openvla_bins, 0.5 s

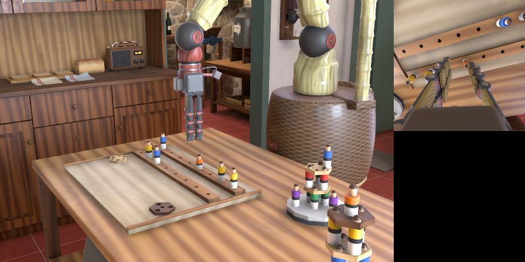R -15 1 1389, 2 96 27, -32 -25 92, 34. Base. Camera 537, -2 -96 -28

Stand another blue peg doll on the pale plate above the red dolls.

59 135 182 128 128 128 66 128 128 128
